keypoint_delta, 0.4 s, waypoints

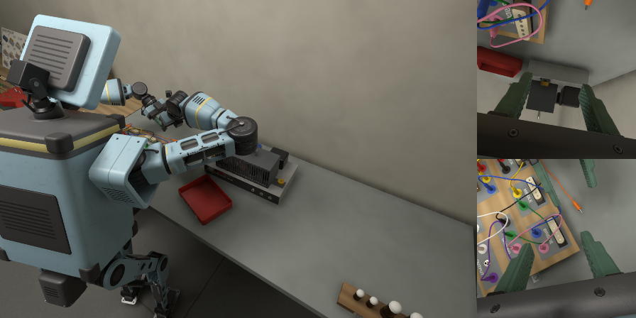R -309 662 899, -39 82 43, 75 0 66, 60. L -348 729 1003, 65 64 -41, 54 -1 84, 60. Base. Camera 864, -1 70 72, 100 1 0

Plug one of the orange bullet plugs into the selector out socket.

R500499497499501500499500500 L499499497501500501501501501 B535511500
